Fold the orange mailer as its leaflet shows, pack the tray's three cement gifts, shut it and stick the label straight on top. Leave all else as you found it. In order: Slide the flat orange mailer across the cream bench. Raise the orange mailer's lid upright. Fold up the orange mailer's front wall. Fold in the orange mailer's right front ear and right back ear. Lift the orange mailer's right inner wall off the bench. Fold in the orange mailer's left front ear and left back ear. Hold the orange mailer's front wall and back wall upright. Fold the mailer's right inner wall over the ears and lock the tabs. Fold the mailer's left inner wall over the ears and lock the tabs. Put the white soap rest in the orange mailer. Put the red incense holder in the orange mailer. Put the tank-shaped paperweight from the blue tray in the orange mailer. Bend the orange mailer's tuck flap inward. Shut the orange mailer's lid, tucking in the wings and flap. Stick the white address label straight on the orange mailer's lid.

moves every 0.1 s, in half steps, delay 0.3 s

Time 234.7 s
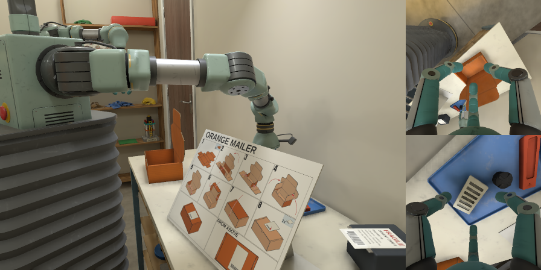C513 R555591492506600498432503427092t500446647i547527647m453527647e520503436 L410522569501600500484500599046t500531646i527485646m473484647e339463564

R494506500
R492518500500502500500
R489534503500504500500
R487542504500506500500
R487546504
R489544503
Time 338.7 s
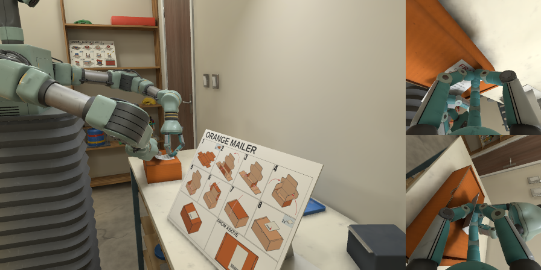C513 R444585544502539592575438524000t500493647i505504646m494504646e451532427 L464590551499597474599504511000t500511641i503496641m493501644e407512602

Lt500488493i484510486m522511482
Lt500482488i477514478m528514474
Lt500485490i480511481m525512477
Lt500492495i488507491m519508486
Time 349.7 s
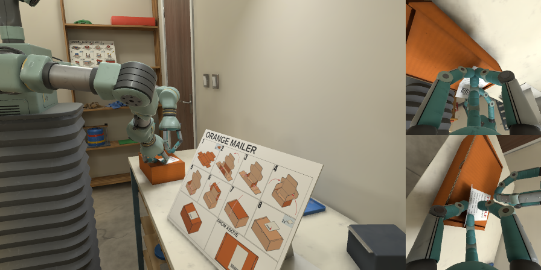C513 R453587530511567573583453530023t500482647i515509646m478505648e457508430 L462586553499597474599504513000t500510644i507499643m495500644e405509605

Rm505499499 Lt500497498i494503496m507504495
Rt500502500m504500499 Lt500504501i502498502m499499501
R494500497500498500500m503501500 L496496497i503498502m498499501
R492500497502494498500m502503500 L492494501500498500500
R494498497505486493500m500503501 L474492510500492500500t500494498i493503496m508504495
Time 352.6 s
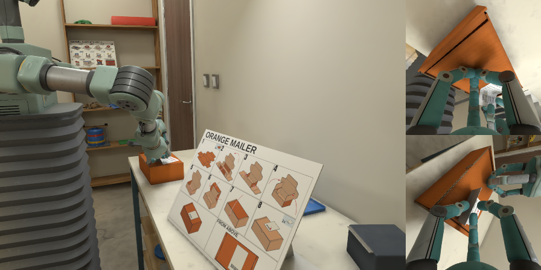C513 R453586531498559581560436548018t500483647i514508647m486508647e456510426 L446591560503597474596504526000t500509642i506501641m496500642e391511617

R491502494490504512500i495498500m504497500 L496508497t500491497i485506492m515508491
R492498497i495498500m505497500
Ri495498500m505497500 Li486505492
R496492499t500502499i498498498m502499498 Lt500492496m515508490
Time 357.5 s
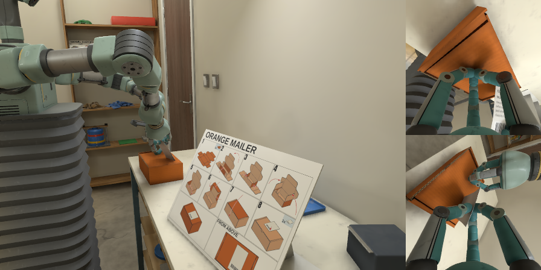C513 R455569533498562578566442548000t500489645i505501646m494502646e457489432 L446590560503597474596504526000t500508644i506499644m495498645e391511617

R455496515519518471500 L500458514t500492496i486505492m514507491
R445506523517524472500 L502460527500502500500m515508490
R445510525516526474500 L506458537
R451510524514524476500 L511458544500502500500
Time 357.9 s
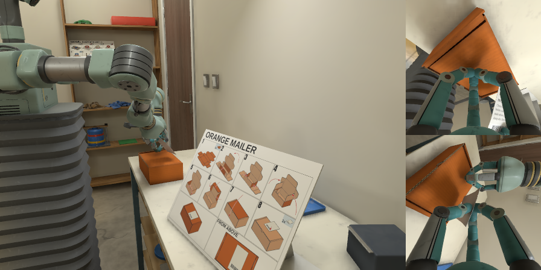C513 R452566534510553584557427539000t500489645i505501646m494502646e457498424 L446586561503597474596504527000t500509644i506499645m495498645e391509617

R460508520511520482500 L510458546500502500500
R476504512508512487500 L509464542
R487500504 L505470531500502500500t500498499i493501497m508504496
L503480519t500502501i499499500m502501499
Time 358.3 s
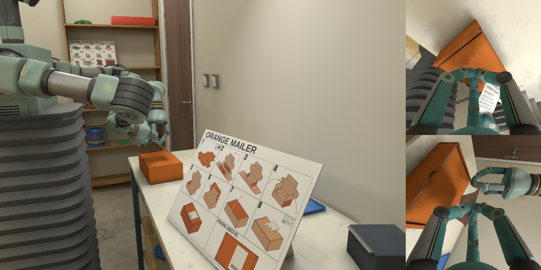C513 R444568538529543586550417525000t500489645i505501646m494502646e455516428 L447580567503597474597504526000t500509645i506499645m495498645e389505619

L499488506502502500500
hold
L498498498t500499500
Lt500495497i492503495m508504494
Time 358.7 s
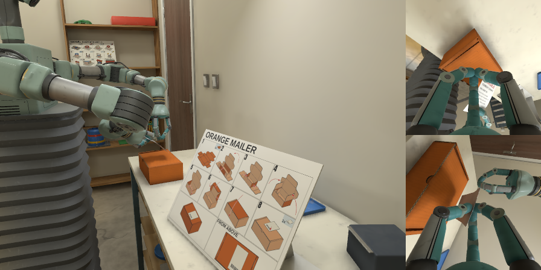C513 R442568540534539585547414521000t500489645i505501646m494502646e454524430 L449575573502597474597504525000t500511645i507499645m494498646e387502621

Lt500490495i486506491m514508490
Lt500492496i489504493m512506492
Lt500500501i498499499m503501498
L500498498t500501500i499499500m502501499
Lt500501500m502501499
hold
Lt500497499i496501498m505503497
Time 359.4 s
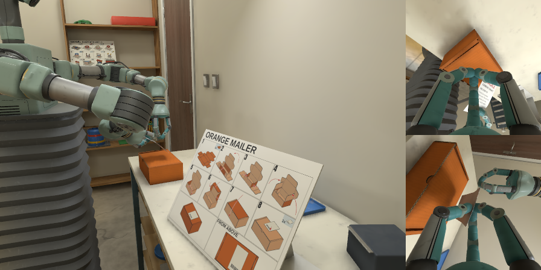C513 R442568540534539586547414521000t500489645i505501646m494502646e454524430 L449575573502597475597504524000t500510645i507499644m495498645e387502621

Lt500492497i490504494m511506493
Lt500489495i486507491m515508490
Lt500496498i494502497m507504496
Lt500501500i499499500m501501499
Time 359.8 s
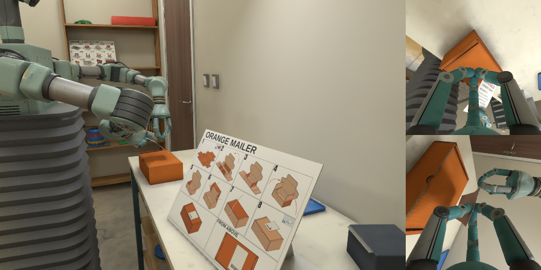C513 R442568540534539586547414521000t500489645i505501646m494502646e454524430 L449575573502597475597504524000t500511645i507498645m495498646e387502621

R500500498500502500500
R508506501502502502500e500500502
R515514505503504505500e499502504 L499498496500496500500
R525522508503504505500e496512501 L500498490498488502500t500495498i493503496m508505495
R527528509503506507500e496516501 L503502484497476506500t500490495i487506492m513508491
R523530506502506511500 L504504476497466508500t500493496i490505493m511506492
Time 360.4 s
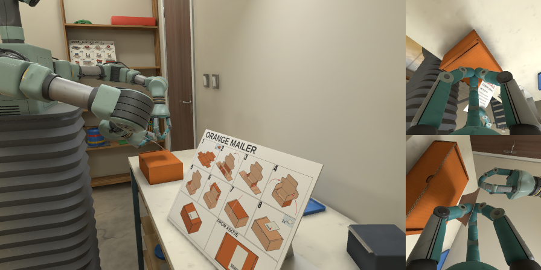C513 R443568540534539585548414520000t500489645i505501646m494502646e454524430 L449575573502597475597504524001t500511645i508498645m494498646e387502621

R512530502500504514500 L505504472496458510500t500501500i499500500m502501499
R499528496495502519500 L505504470496454510500i500499500m501501499
R491530494492500523500 L505504470496454510500
R487530494490500525500 L505506470496452510500
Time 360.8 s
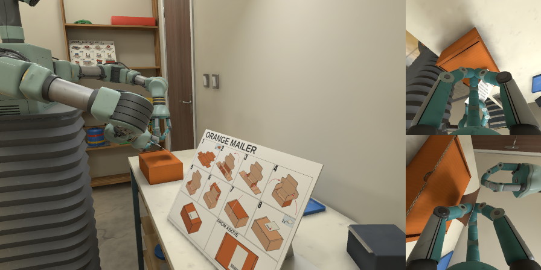C513 R447573541535539585552416517000t500489645i505501646m494502646e453527431 L449576571503596474594507535000t500509645i507499644m495498645e388503620

R489530494489500527500e508478512 L507506469496454510500t500497499i496501498m504502497
R491528494489500527500 L508508467494454509500t500493496i490505494m510506493
R495526495490500525500 L508510465495460507500t500490494i486507491m514508490
R496524497490500523500 L508512465497470506500t500496498i494502497m507504496
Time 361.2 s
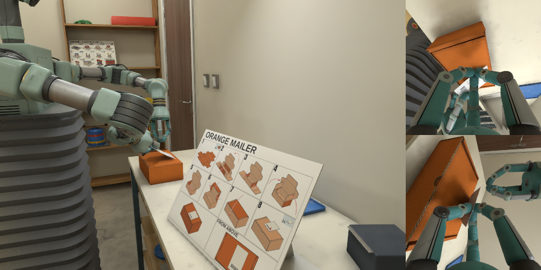C513 R446579541530546583561424520000t500489645i505501646m494502646e453527431 L451577567504596472580513558001t500511645i508498645m494498645e389505619

R498520498490500521500 L511512461499480504500t500501501i500499501m501500500
R498516500491500517500 L511516457
R500510500494500511500 L512520453e533512471
L512522451i499500499m502501499
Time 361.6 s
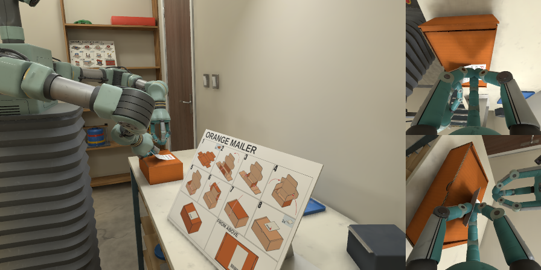C513 R445584540523555580572435524000t500489645i505501646m494502646e454523433 L452579561506596471564518575000t500510644i507499644m495499644e391508617

R498500498 L512520455t500495498i493503496m507504496
L509518461t500490495i487506492m513508491
L507512473t500492496i490505494m511506493
L503506484t500500499i499500500m502501499
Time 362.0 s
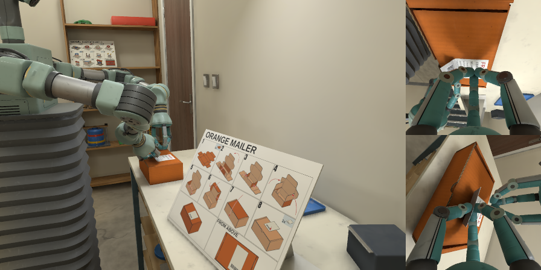C513 R445587541519560578577442526000t500489645i505501646m494502646e455521435 L455583554507596471560519578001t500511646i508498645m494498645e396510613

Lt500501500i500499500m501501499
Lt500501500
hold
Lt500497499i496501498m504502498
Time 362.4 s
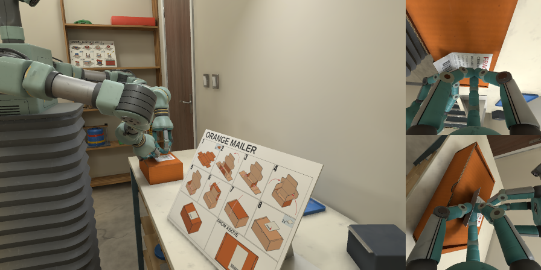C513 R445587541518560578577442527000t500489645i505501646m494502646e455521435 L456586549507596472560519578000t500510645i507499644m495499645e400512610

Lt500492496i490504494m510506493
Lt500489494i486507491m514508490
Lt500497499i495502498m506503497
Lt500501500i500499500m501500500
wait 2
Lt500499500
Lt500495498i493503496m507504495
Lt500490495i487506492m513507491
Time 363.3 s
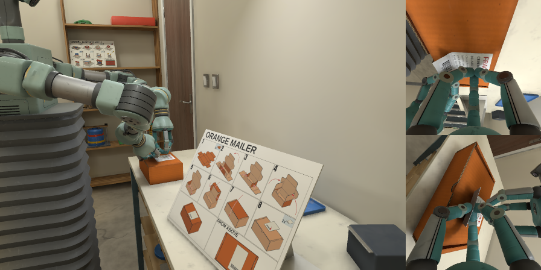C513 R445587541518560578577442527000t500489645i505501646m494502646e455521435 L456586549507596471560519578000t500510645i507499644m495499645e400512610

Lt500492496i489505494m511506493
Lt500500501i499500500m502501499
Lt500501501i500499501m501500500
Lt500501500i500499500
hold
Lt500498499i497501498m504502498
Lt500493497i490504495m510506494
Lt500489494i486507491m514508490
Lt500495498i493503497m507504496
Lt500501500i500499500m501500499
hold
Lm501501499
Li498500499m502501499
Lt500494497i492504495m508505495
Lt500489494i486507491m514508490
Lt500491495i488506492m513507491
Lt500498500i497501499m504502498
Lt500501501i500499501m501500500
Li500499501
hold
Li498500499m502501499
Lt500494497i492504495m508505495
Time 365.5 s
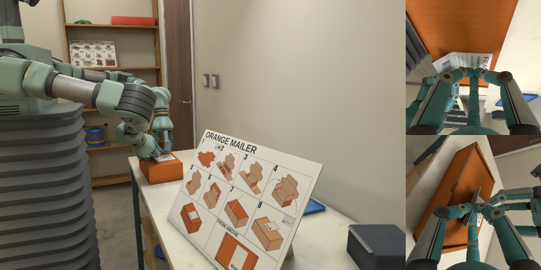C513 R445587541518560578577442527000t500489645i505501646m494502646e455521435 L456586549507596471560519578000t500509645i507499644m495499644e400512610

Lt500489494i487507491m514508490
Lt500490495i488506492m513507491
Lt500498499i497501498m504502497
Lt500501501i500499501m501500500
Lt500501500i500499500m500501500
hold
Lt500498499i497501499m503502498
Lt500493497i491504495m510505494
Lt500489494i487507491m514508490
L496500497t500497498i495502497m506503496
L496504497t500501500i500499500m501500499
L496510497
L498516498i500499500m501501500
L498518498
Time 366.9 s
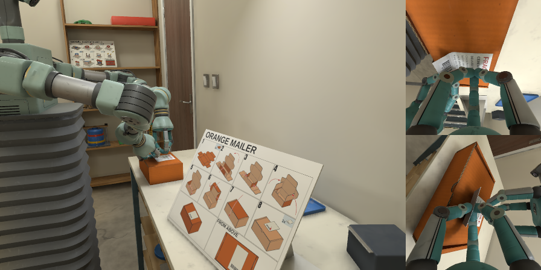C513 R445587541518560578577442527000t500489645i505501646m494502646e455521435 L456586549507596471560519578000t500510645i507499644m495499645e400512610

L498520498t500494497i493503496m508504495
L498518498t500490495i487507492m514508491
L496518497i487507492m514508491
Lm513508491
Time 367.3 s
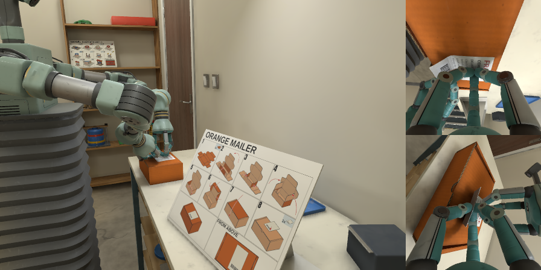C513 R445587541518560578577442527000t500489645i505501646m494502646e455521435 L456589549507596471560519578001t500511645i508498644m494498645e400514609

L495516495
Li487506492m514508491
hold
hold
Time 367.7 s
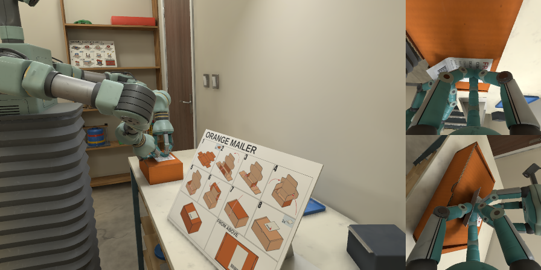C513 R445587540519560578577442527000t500489645i505501646m494502646e455521435 L457589549508596472560518578000t500508643i506498644m495498645e400514609

R498496498500500502500t500506497i489495493m512494493 Li487507493
R498494498t500502499i497498498m504498498 Lm515508491
R500494498t500499500i501500500m499500500 Li486507493
R500494498500500502500t500498500i502501500m498501500
R501494496t500497500i502502500m497502500 Lt500493497
R501492496500500502500t500496500i504503500m496503500 Lm516508490
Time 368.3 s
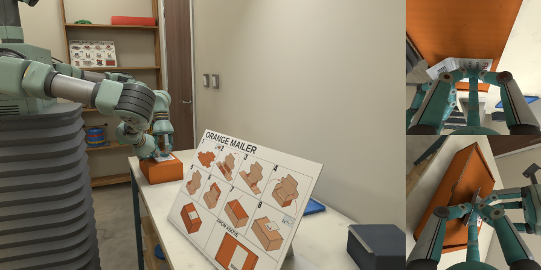C513 R445587540518560578577442527000t500489645i505501646m494502646e455521435 L457590549508596472560518578000t500508643i506498644m495498645e400514609

R501494496499500504500t500488500i512508500m490507500
R500494498497500506500t500487500i511508500m490507500
R500494498497500506500t500488500
R498494498497500506500t500492500i504504501
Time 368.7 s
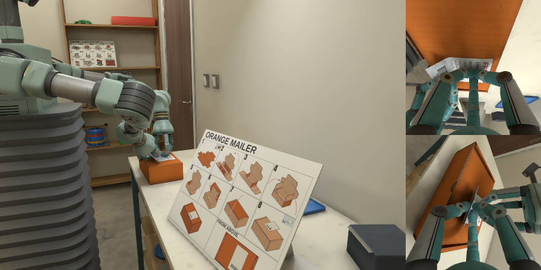C513 R446586540518561578578443527007t500484646i508502646m491503646e455520435 L457589549508596472560518578000t500508643i506498644m495498645e400514609

R492496497499500506500
R488496496t500497500
R487496494499500504500t500499500m500501500
R485496493499498504500t500499501
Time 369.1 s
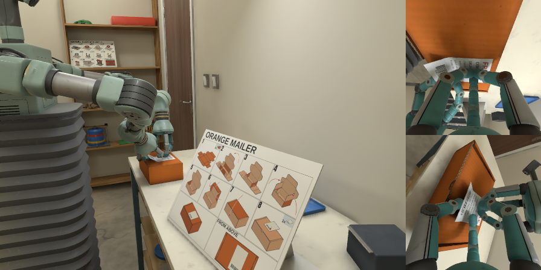C513 R447586540517562577579445527031t500471646i518510646m481510646e456518435 L457589549507596472560518578000t500508643i506498644m495498645e400514609

R481496493t500500501
R479496492499498504500t500500501
R477496490
R477496490t500499500
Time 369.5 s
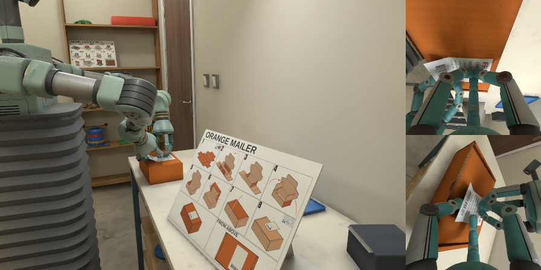C513 R446586540516563576580446527032t500471646i519511647m481511646e456517435 L457589549507596472560518578000t500508643i506498644m495498646e400514609

R475496490
R475496490e500498498
R482496489t500501500e500498498
R485498491t500505500
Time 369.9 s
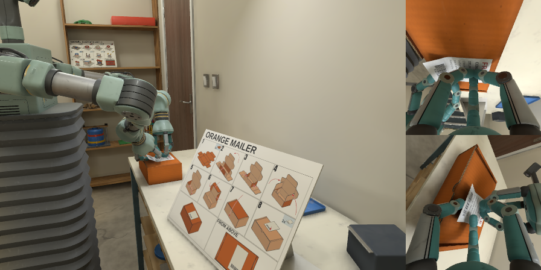C513 R444586539515563576580447528031t500474647i519511647m481511646e456518435 L457589549507596471560519578000t500507643i505497644m495497646e400514609

Rt500506500 Li486507492
R494500497t500504500
hold
hold
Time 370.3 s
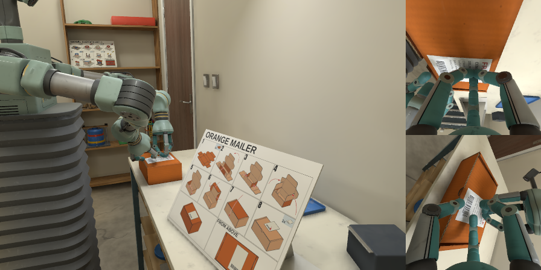C513 R440586538514563576580448528031t500474647i519511647m481511646e456518434 L457589549507596472560518578000t500507643i505497644m495497646e400515609

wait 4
R500500500
hold
hold
hold
R500492498 L496510499
R500484498 L496504499
R501474496 L496496499
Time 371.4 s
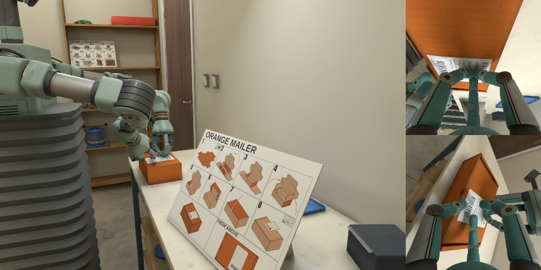C513 R440586538514563576581448528028t500478647i519511647m481511646e456519434 L457589549507596471560519578000t500507643i505497644m495497646e400515609

R503470492500500502500 L496486499500502500500
R514476486497500504500 L498482500500510498500
R526486478495500505500 L500478498501520496500
R537496470494498509500 L506482499503538492500
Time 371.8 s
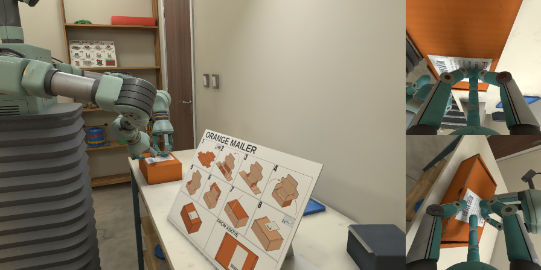C513 R440584537514563576581448528028t500478647i519511647m481511646e456517434 L457589549507596471560519578000t500508644i506498645m495498646e400514609

R546502465494498509500 L510488502504554488500
R553504464494498511500e504444488 L514494502506564487500
R551506464492498511500e504440499 L514498502506568487500
R544506469492498509500e504448503 L512498502506564487500
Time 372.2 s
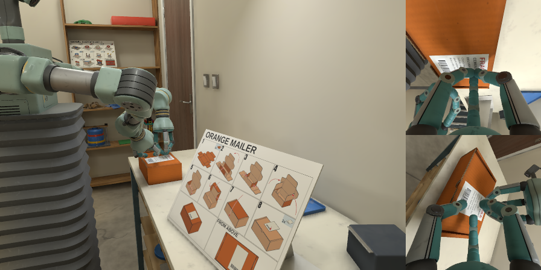C513 R445582534511566575582452530028t500478647i519511647m481511646e457511431 L457587549505596471571516568000t500509644i506498645m495498646e400512609

R533510475495498507500 L510500504506560487500t500494497i489505493m513506492
R519516485 L506502501504546490500t500501501i497500499m504502498
R510520491 L504504501503530492500t500502500i499500499m503501498
R501524496 L500510500t500501500m503501498
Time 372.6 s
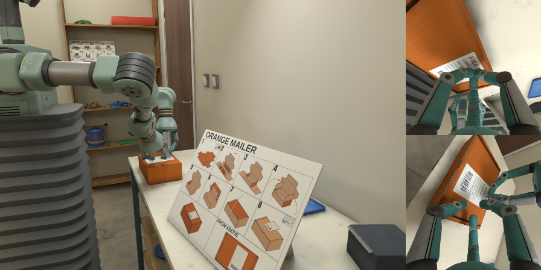C513 R453584528506569572585458533028t500478647i519511647m481511646e457502429 L460587549502596473592508538000t500509644i506498645m495498646e403510606

R498524498 L498514498500506498500
R498520500 L498514500t500497499i495501497m506503496
R498516500 L498510500t500492497i489505494m512506493
Li489505494m512506493
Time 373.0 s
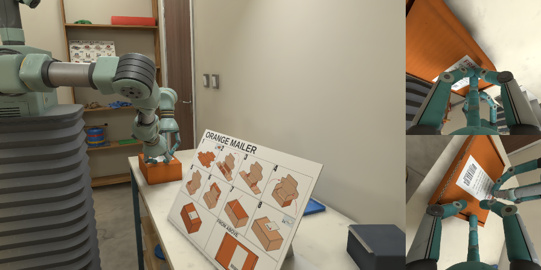C513 R455587527505570572585459533028t500478647i519511647m481511646e457503429 L460588550501597475598504521001t500511645i507498645m494498646e405510605

R500512498498500500500t500497501 Lt500496498i492503496m509504495
Rt500496502m499499501 Lt500492496i487506492m514507491
Rt500495502 Lt500491495i486507491m516508489
Rt500494503m498498501
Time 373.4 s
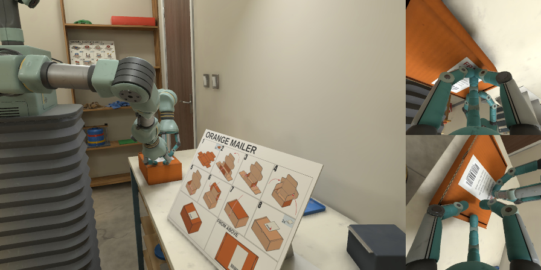C513 R454589527505569572585459533026t500481645i519511647m482512646e457505429 L460589550502597474598504521000t500509645i507498645m495498646e405511605

R502510498t500493503 Li485506491
Rm497498501 L494502497
Rt500492503 L487502496
Rt500491504m496499501 L477502490
Rm496499501 L467504488
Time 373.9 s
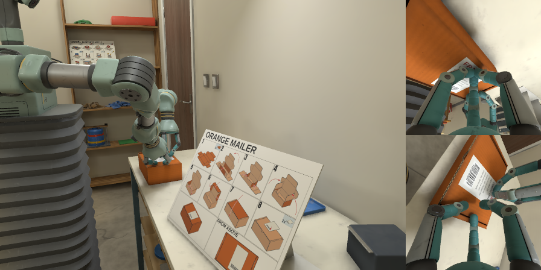C513 R454589527504570572585460534025t500481645i519511647m483512646e457505429 L461589550502597474598504521000t500509644i506499645m495498646e405511604

Rt500490504 L462504486
Rm495499501 L458504485
Rt500489504 L456504485
L456504483
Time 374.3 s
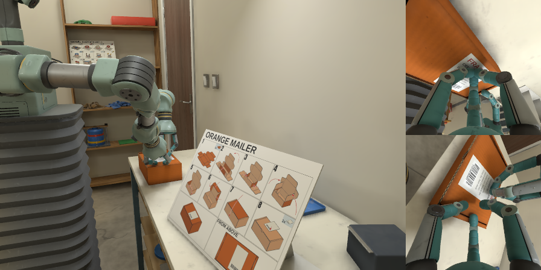C513 R455589527504570572585460534025t500481646i519511647m482511647e457505429 L457590548502597475598504521000t500509644i506499645m495498646e404512605

Rt500488504 L456502483
Rm495500501 L456502483
Rt500488504m494500501 L456502485
Rt500487504 L458502485
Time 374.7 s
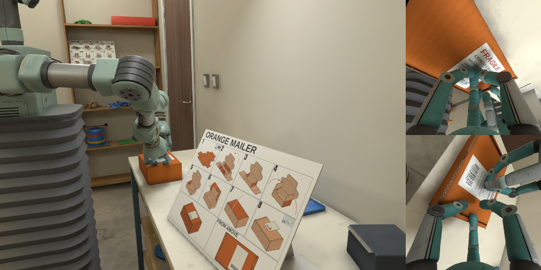C513 R455588527504570572585460534026t500480646i519511647m482511647e457505429 L451590546502597475598503521000t500509644i506499645m495498646e402512608

L460502485
Rt500487504m494500501 L465502488
Rt500487504 L475502492
Rt500486504 L485502495
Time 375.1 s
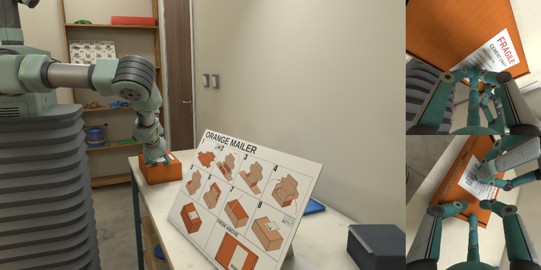C513 R455588527504569572585460534026t500480646i519511647m482510646e457504429 L444590543502597475598504521000t500509644i506499645m495498646e400512610

hold
Rm494501501
Rt500486505
Rm494501502
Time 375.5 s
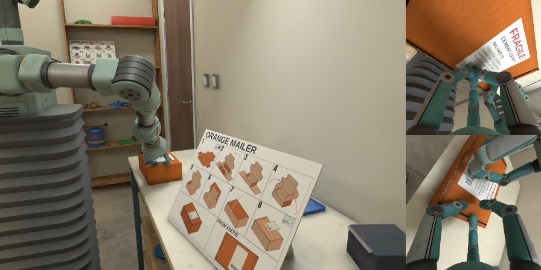C513 R455588527504569572585460534027t500479646i519511647m481510646e457504429 L441590542502597474598504521000t500509644i506499645m495498646e399513610

Rt500485505m494501502
L498504500
Rt500486504 L498506500
Rm495501502
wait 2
R498506498t500477502i507504500m487506501 L496498499t500498499i492503496m510504494
R498494498t500467500i515508500m478512500 L496488499t500527509i520487508m481488507
R498478498t500456498i521512500m468517499 L498472502t500561506i546471508m450470507
R497464491t500449495i523514500m459522496 L497458508t500568502i562462501m443466503
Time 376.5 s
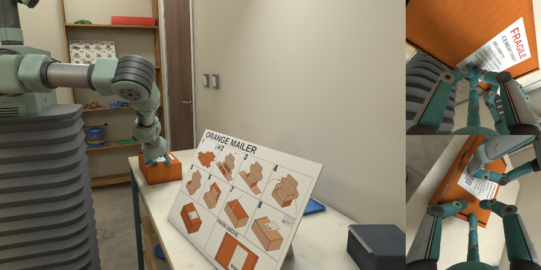C513 R455588527505569572585460534028t500478646i519511647m480511647e457504429 L441590542502597474598504521000t500509644i506499644m495498646e399513610

R495458479500502498500t500450492i524514500m457523492 L492456521t500553494i563464491m451471494
R493452466501502494500t500455488i524514500m477514497 L486452536t500525493i550473484
R493446444503500492500t500464486i524514499m488508501 L482446558t500509497i522487490
R492444428504500490500t500491500i518510499m498503504 L476444573t500502499i500500501m495497498
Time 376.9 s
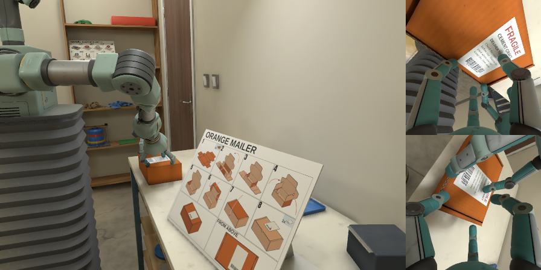C513 R455584527505570571585460534101t500435644i542524647m446529645e457501429 L440586543501597475598504521108t500569651i549471653m448470653e399510611

R492444415504500490500t500513510 L474444585t500499500i491505505
R492446412504500488500t500521513 L475444589t500498501i491505505
R495446410504500488500t500516508 L475444591
R494448412504500488500m501499501e458456410 L477444591
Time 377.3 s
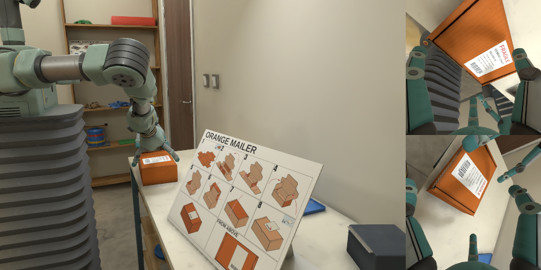C513 R455576517508568572584456532142t500398635i569540647m427542645e455495419 L438578552501597474598504521142t500584646i579455643m429459647e392505617

R494454424504500490500e460460424 L475446591i498501501
R494462438503498492500 L475446589
R496476463 L477454577
L482462562e461476514
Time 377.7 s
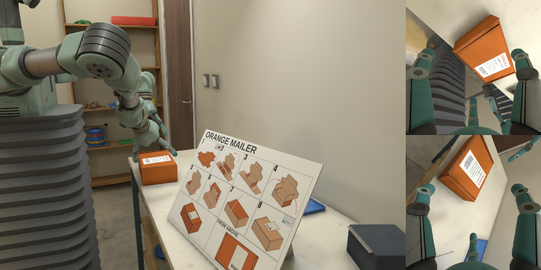C513 R454567502513566574580449531142t500418646i571541646m428541646e449489402 L434568568502597474598504521142t500582647i572458646m429459647e380499625

L488476536
R498498498
L497494506
L498498500
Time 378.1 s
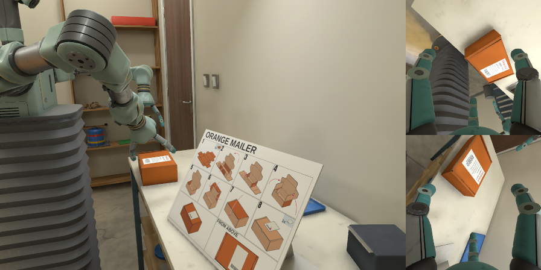C513 R454563496514565575579447531142t500418646i571541647m429541647e444485394 L430561580502597474598504521142t500582647i571459647m429459647e369495630

hold
hold
hold
hold
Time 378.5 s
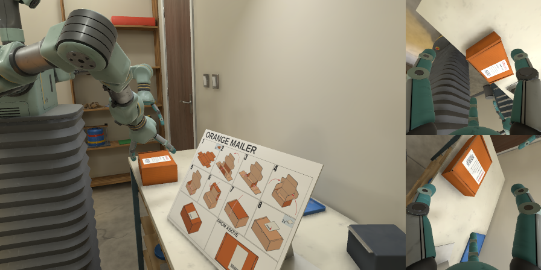C513 R454563496514565575579447531142t500418646i571541647m429541647e444485394 L430560582501597474598504521142t500582647i571459647m429459647e367493630

hold
hold
hold
hold
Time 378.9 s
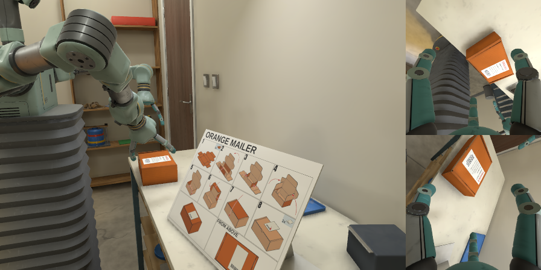C513 R454563496514565575579447531142t500418646i571541647m429541647e444485394 L430560582501597474598504521142t500582647i571459647m429459647e367493630

hold
hold
hold
hold
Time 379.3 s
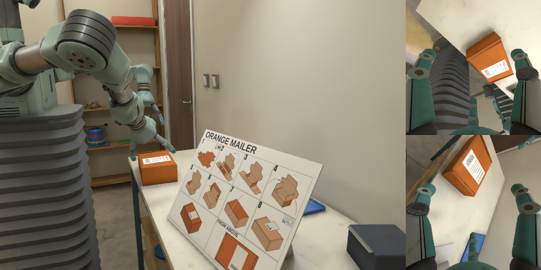C513 R454563496514565575579447531142t500418646i571541647m429541647e444485394 L430561582501597474598504521142t500582647i571459647m429459647e368493630

done
